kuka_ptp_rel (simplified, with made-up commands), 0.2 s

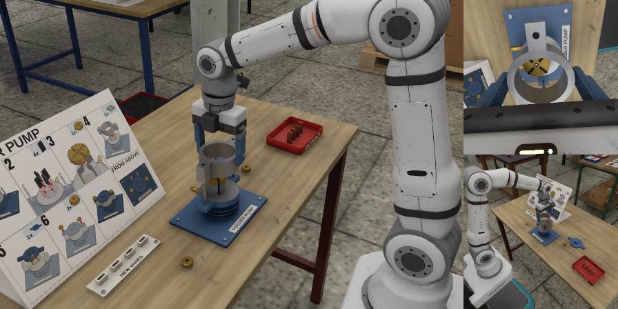R joints 9 10 107 0 63 87, 508 -68 171, 0 0 -100, -100 9 0, 92. Torso joints 414. Camera 113 694 725, 36 -76 -55, -90 -44 0

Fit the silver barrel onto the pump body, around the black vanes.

PTP_REL {A1 0.05, A2 0.33, A3 0.30, A4 0.01, A5 -0.61, A6 -0.06}
GRIP(81.6)
